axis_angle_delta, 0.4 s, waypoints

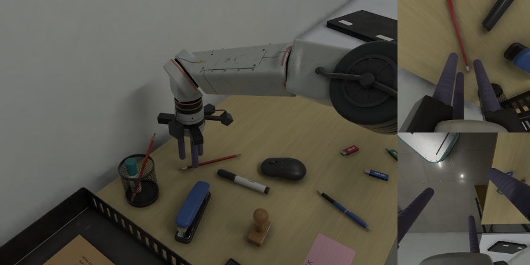R 434 35 238, 0 0 -100, 0 100 0, 116. L 699 627 32, 0 0 -100, -98 -19 0, 38. Camera 63 636 614, 78 -3 -62, -8 -100 -5

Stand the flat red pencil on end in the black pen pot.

right position: 0.0 0.1 0.0; rotation: 0.58 -0.80 0.18 0.1
left position: -0.1 0.1 -0.2; rotation: -0.10 -0.99 -0.03 0.1
